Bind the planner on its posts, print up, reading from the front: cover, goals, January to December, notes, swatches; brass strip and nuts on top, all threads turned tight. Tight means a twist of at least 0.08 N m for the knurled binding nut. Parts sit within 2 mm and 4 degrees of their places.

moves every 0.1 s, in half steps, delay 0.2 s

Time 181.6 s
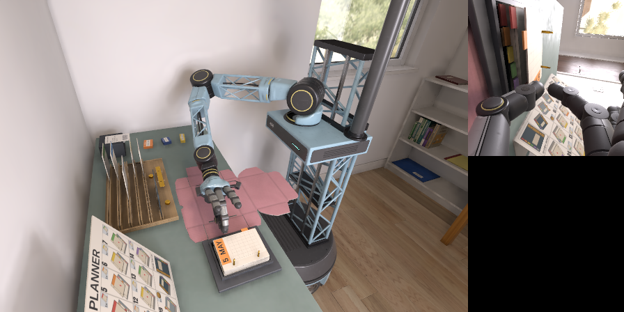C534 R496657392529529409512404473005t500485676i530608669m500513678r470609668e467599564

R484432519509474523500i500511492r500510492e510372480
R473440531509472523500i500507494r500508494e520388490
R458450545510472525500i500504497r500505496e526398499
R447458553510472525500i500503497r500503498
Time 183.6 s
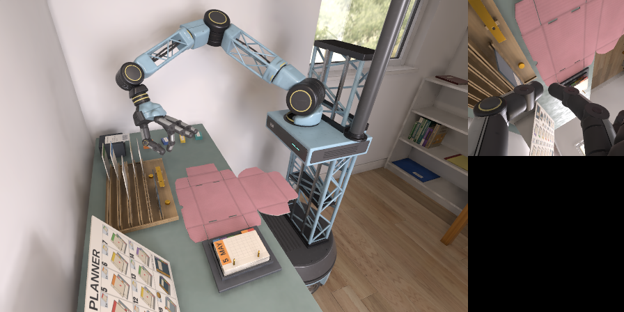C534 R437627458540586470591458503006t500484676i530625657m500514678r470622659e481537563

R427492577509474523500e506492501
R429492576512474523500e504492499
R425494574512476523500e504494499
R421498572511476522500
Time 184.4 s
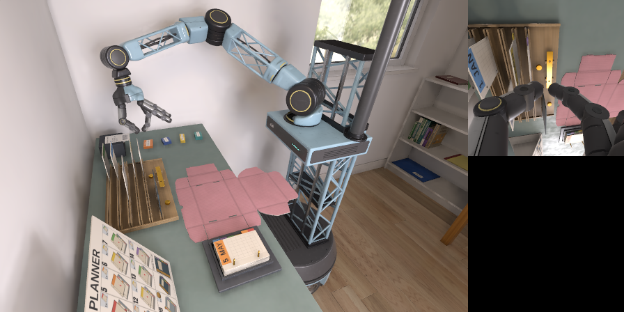C534 R404624490518598493593485533006t500484676i530625657m500514678r470622659e482538564

R465526488
R487514492
hold
hold
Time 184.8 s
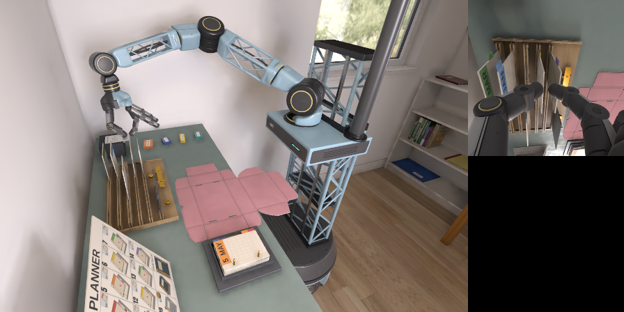C534 R391631490514599496592488537006t500484676i530625657m500514678r470622659e475544558

hold
hold
R503516500e499510508
R506532501e495518511
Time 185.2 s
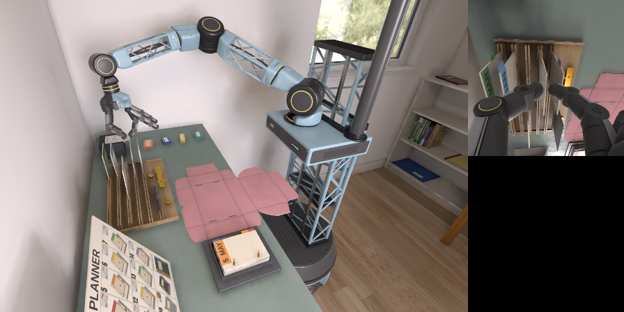C534 R391631490513599496592489537006t500484676i530625657m500514678r470622659e475544558

R503540500
R503536500
R502530499
R500522500
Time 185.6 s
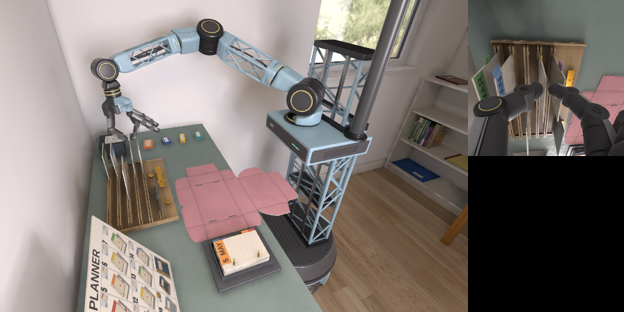C534 R391637490513599496592489537006t500484676i530625657m500514678r470622659e475547559

hold
R503506500m500502501
hold
Rm500503501
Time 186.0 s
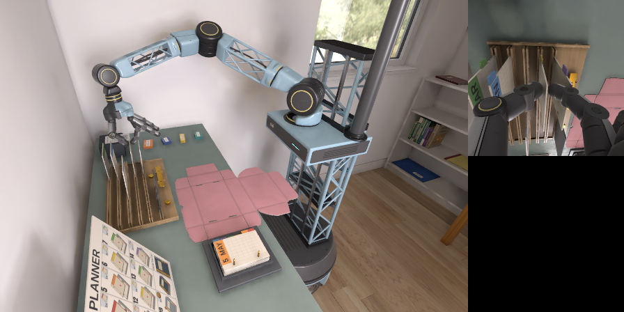C534 R391641490514599496592489537005t500484676i530625657m500512677r470622659e474549559

Rt500501500m500501501r500502498
R500508500t500504500m500497501
R500508500500500503500
Rt500504500m500496500r500503497
Rt500501500m500499500
R503502500t500506497i500496503m500490495r500502498
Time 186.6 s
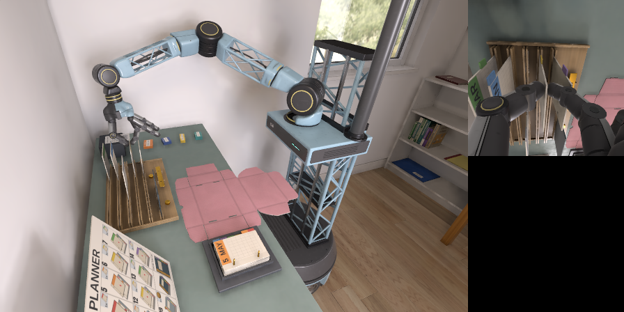C534 R391641490513599496592489537000t500486676i530625657m500509678r470621660e474549559

R503492500t500513494i500493506m500480490r500498501
R500470500t500518491i500492506m500474485r500495504
R500446500i500492506r500494505
R500422500i500492506m500474486r500495503e512470496
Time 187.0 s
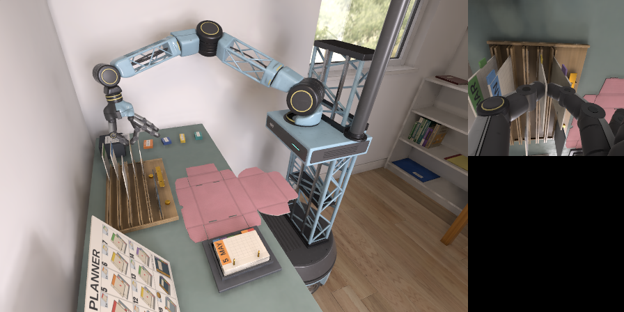C534 R392639490513599496592490537000t500488675i530619662m500508677r470615665e475547559

R500408500t500517492i500492505r500496502e514466495
R498400501i500492505r500496502e515462490
R501400502i500492505r500492505e515460487
R507404503i500492505r500492505e517460490
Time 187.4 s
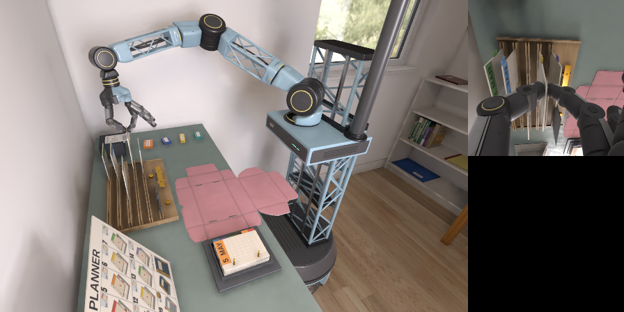C534 R391620490512599496593490536000t500488675i530608669m500508677r470609669e478539558

R516406506i500492504r500493504e522458496
R539418514i500491504
R555436522
R542464517i500496502r500497501
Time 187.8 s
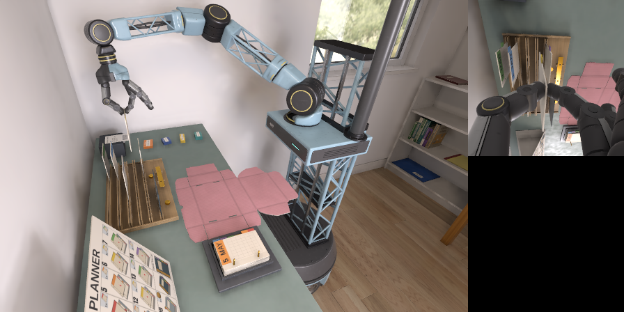C534 R394602491512599496593490536000t500488675i530600674m500508677r470601674e481532557

R516488506
hold
Rr500497501
R505500497499498498500t500515493m500478488r500497501
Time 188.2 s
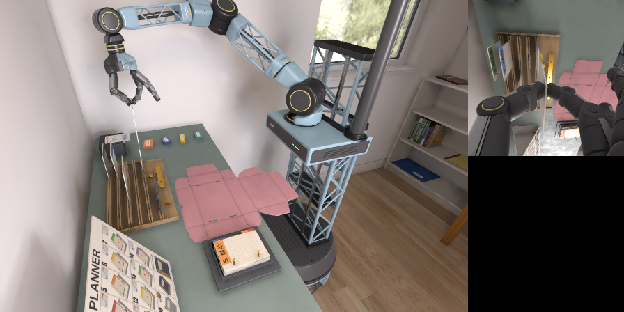C534 R401596494512599496593490536000t500488675i530595676m500508677r470597675e488525561

R524502468491496494500t500511495m500484492
R547506435485496489500t500508497m500488495
R559506421482494488500t500506498m500491497e494516509
R561508417479494488500t500505498m500493497
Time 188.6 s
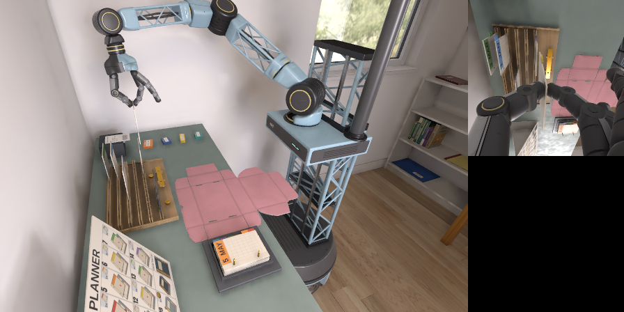C534 R406596487517598490591488539000t500488675i530594676m500508677r470594676e488526562

R560508420478494486500t500504499i500501500m500494498r500501500
R560506420478494486500t500503499i500504498m500495498r500504498
R559506418479494488500i500507497m500496498r500507497
R562508418478494486500t500503499i500509496m500497499r500509495
